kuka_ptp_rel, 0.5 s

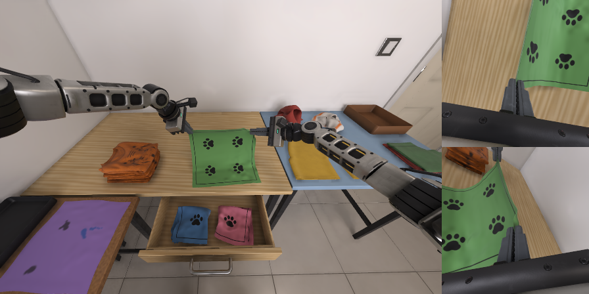R joints 53 38 -57 66 125 -40 -123, 627 -137 962, 49 81 -34, 67 -10 73, 2. L joints 99 29 -117 72 104 -42 -53, 625 129 970, 40 -30 -87, -91 -1 -41, 2. Torso joints 449. Base. Head 0 42. Camera 124 0 1329, 74 0 -67, 0 -100 0

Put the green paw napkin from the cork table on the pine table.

R: PTP_REL {A1 1.40, A2 -5.61, A3 -0.02, A4 -8.47, A5 -3.74, A6 2.26, A7 -4.13}
R: GRIP(0.0)
L: PTP_REL {A1 -5.55, A2 -3.60, A3 2.63, A4 -9.61, A5 0.36, A6 2.43, A7 -6.06}
L: GRIP(0.0)
